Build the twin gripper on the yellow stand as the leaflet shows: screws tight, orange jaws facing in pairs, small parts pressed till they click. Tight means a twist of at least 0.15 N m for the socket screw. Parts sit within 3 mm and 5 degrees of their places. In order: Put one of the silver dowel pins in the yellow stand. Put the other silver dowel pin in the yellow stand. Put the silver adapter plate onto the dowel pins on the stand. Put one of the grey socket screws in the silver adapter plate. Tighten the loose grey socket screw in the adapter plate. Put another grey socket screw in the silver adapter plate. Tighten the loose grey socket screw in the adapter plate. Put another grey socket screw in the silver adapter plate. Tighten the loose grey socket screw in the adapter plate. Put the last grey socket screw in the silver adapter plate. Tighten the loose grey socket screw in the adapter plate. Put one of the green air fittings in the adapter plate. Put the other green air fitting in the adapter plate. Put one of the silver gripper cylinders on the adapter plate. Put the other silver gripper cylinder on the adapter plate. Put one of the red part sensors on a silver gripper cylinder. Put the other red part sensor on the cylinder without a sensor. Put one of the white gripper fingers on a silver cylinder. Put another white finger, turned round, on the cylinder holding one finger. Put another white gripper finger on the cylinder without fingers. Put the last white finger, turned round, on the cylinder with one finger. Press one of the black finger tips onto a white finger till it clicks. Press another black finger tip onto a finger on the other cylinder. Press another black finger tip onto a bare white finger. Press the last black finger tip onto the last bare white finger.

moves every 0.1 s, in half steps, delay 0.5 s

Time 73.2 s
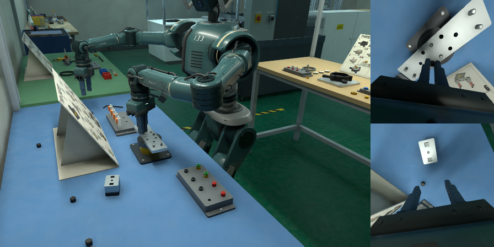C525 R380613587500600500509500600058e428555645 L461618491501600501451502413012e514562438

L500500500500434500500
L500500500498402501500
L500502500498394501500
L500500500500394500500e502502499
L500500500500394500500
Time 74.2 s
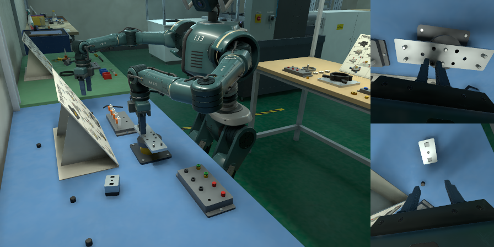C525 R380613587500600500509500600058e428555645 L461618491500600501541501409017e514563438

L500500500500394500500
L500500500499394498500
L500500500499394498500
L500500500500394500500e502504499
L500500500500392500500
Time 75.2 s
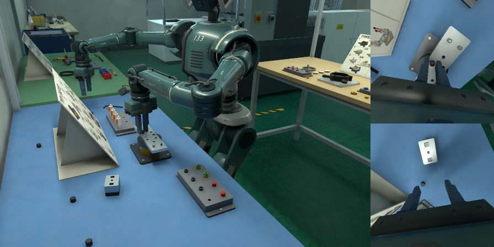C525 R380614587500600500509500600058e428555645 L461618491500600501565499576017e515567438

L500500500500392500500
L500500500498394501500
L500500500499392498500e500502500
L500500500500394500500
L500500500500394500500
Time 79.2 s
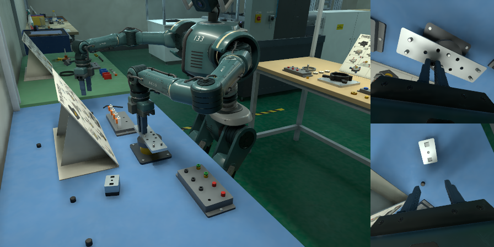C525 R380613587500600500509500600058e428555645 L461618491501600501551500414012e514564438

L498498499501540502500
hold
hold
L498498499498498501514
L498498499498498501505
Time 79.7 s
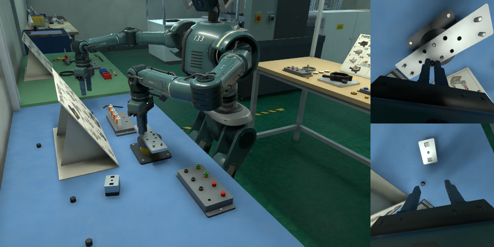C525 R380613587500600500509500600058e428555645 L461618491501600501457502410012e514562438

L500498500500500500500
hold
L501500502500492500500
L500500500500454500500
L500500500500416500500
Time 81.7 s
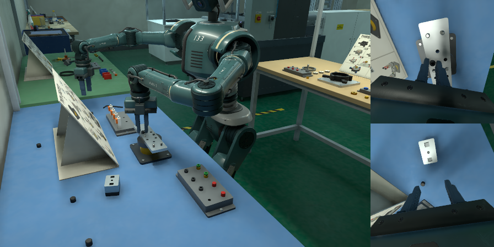C525 R380614587500600500509500600058e428555645 L461618491500600501599499512017e515566438

L500500500499392498500e497504503
L500500500500394500500
L500500500500394500500
L502502499499394498500
L500502500499392498500
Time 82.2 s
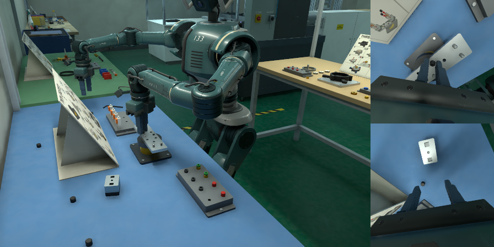C525 R380614587500600500509500600058e428555645 L461618491500600501552499586017e515568439

L500500500498392501500e501506502
L500500500498394501500
L500500500500394500500
L500500500500400500500
L500500500500438500500
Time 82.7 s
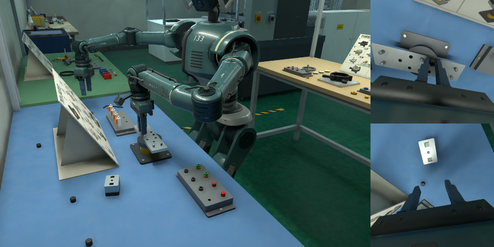C525 R380614587500600500509500600058e428555645 L461618491501600501447500585017e515570439

L500500500500480500500
L500500500500496500500
L500500500500500500483
hold
hold
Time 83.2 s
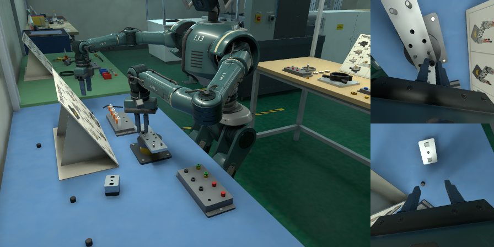C525 R380614587500600500509500600058e428555645 L461618491501600501400501506017e515573440

hold
L500500500500508500500
L500500500500544500500
L498500501500584500500e500486494
L498500501500602500500
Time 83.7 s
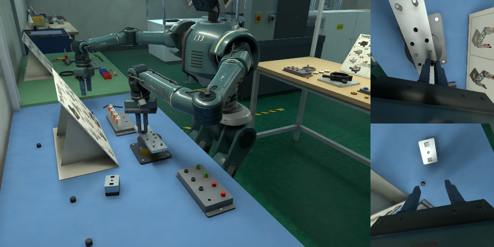C525 R380614587500600500509500600058e428555645 L461618491501600501400501502011e515574440

L500500500500606500500
L500500500502608501500
L500500500502606499500
L500500500500606500500
L500500500500606500500e499486496
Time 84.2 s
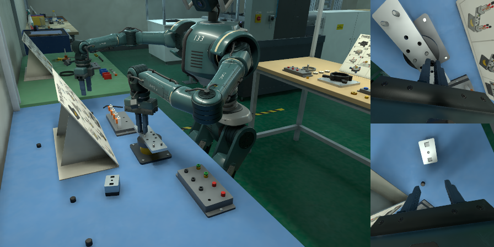C525 R380614587500600500509500600058e428555645 L461618491501600501410500543011e515572440

L500500500500606500500
L500500500501606502500
L500500500501606502500
L499500498500606500500
L499500498500606500500
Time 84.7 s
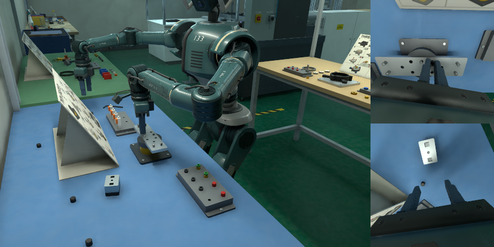C525 R380614587500600500509500600058e428555645 L461618491501600501479499598011e515570439

L499498498500606500500e498486499
L499498498500606500500
L499498498501608502500
L499498498501608502500
L499498498500606500500
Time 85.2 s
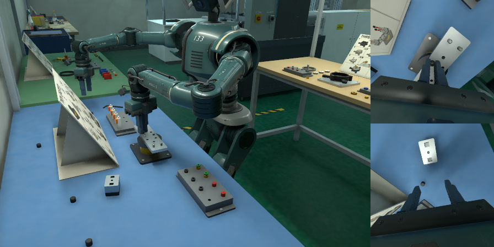C525 R380614587500600500509500600058e428555645 L461618491501600501578499563011e515568439

L498498499500604500500
L498498499501604502500e499488498
L498498499501606502500
L498498499501606502500
L498498499501608502500
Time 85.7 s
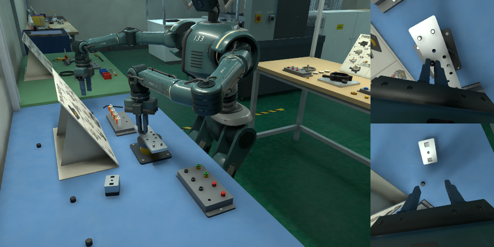C525 R380614587500600500509500600058e428555645 L461618491501600501595499467011e514565438

L498498499501606502500
L498498499501606502500e499488498
L498498499501600502500
L498498499501562502500
L498498499501522502500
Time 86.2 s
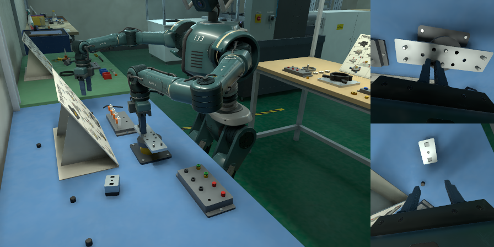C525 R380614587500600500509500600058e428555645 L461618491502600501524501403011e514563438

hold
hold
L498498501500500500514
L498498501500500500506
hold
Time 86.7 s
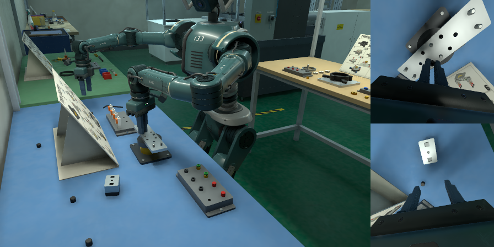C525 R380614587500600500509500600058e428555645 L461618491501600501449501414011e514562438

L500500500
L500500500500492500500
L500500500500454500500
L500500500500414500500
L500500500500398500500
L500500500500396500500e502502499
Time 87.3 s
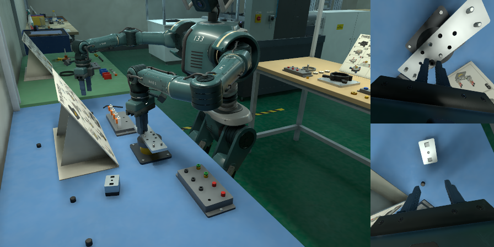C525 R380614587500600500509500600058e428555645 L461618491501600501448501414017e514562438

L500500500498394501500
L500500500498392499500
L500502500499392498500
L500500500500394500500
L500500500500392500500e502502499
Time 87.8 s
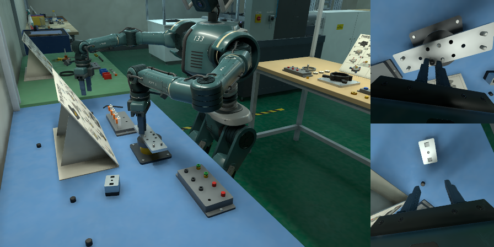C525 R380614587500600500509500600058e428555645 L461618491501600501499501400017e514563438

L500500500500394500500
L500500500500394500500
L500500500499394498500
L500500500499394498500
L500500500500394500500e499504502
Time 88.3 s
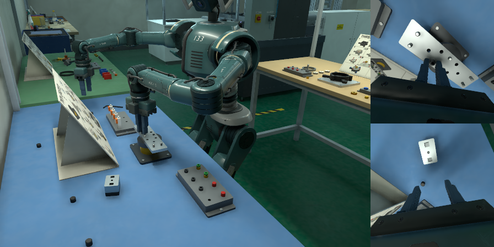C525 R380614587500600500509500600058e428555645 L461618491501600501584500446017e514565438

L500500500500394500500
L500500500500394500500
L500500500499394498500
L500500500499392498500
L500500500500394500500e502502499
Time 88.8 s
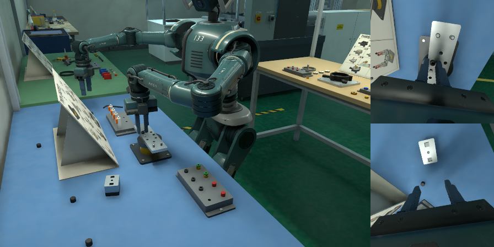C525 R380614587500600500509500600058e428555645 L461618491501600501594499533017e514567438

L500500500500392500500
L500500500500394500500
L500500500499394498500
L502500499499394498500
L500500500498394501500
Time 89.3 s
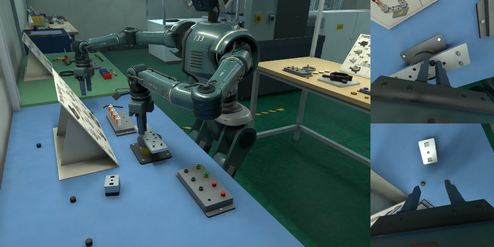C525 R380614587500600500509500600058e428555645 L461618491501600501513499599017e515569439

L501502502498394501500e501508502
L500500500500400500500
L500500500500438500500
hold
hold
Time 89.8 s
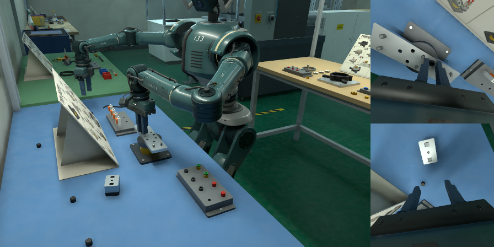C525 R380614587500600500509500600058e428555645 L461618491501600501423500564017e515571439

L500500500500500500483
hold
hold
hold
L500500500500508500500
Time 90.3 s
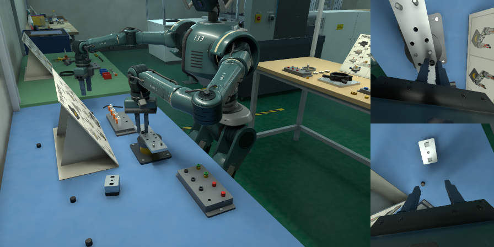C525 R380614587500600500509500600058e428555645 L461618491501600501400501501017e515573440

L500500500500546500500
L500500500500586500500
L500500500500602500500
L500500500502604499500e499484496
L500500500502606499500
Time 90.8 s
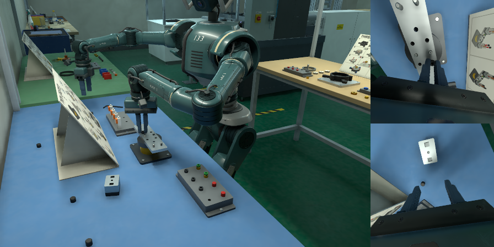C525 R380614587500600500509500600058e428555645 L461618491501600501400501501011e515573440

L500500500501608502500
L500500500501606502500
L500500500500606500500
L499500498500608500500
L499500498500608500500
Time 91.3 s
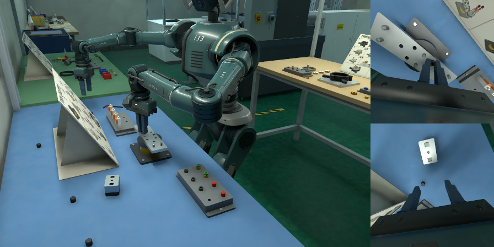C525 R380614587500600500509500600058e428555645 L461618491501600500420500560011e515571439

L499500498500606500500e498488499
L499498498500606500500
L499498498500606500500
L498498499500606500500
L498498499501606502500
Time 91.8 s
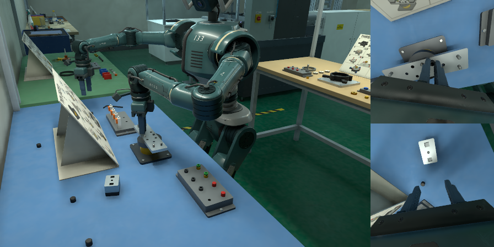C525 R380614587500600500509500600058e428555645 L461618491501600501518499598011e515569439

L498498499501606502500e499488498
L498498499501606502500
L498498499501606502500
L498498499501606502500
L498498499501608502500
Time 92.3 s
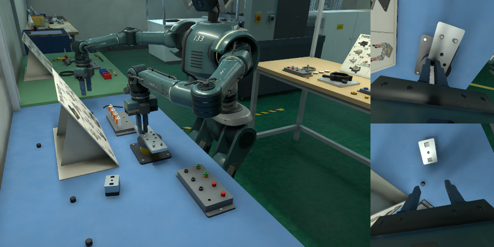C525 R380614587500600500509500600058e428555645 L461618491501600501593499537011e514567438

L498498499501606502500e499488498
L498498499501606502500
L498498499501606502500
L498498499501606502500
L498498499501608502500
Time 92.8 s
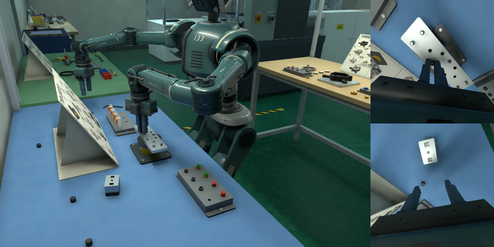C525 R380614587500600500509500600058e428555645 L461618491501600501586500450011e514565438

L498498499501600502500e499486498
L498498499501560502500
L498498499501522502500
hold
hold
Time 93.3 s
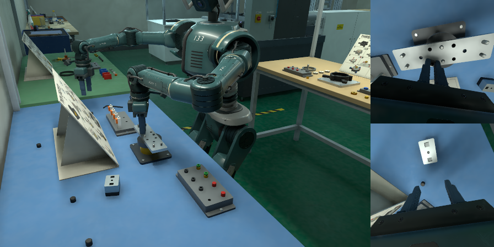C525 R380614587500600500509500600058e428555645 L461618491501600501494501400011e514563438

L498498499498500501514
L498498499498500501506
hold
hold
L501500502500492500500
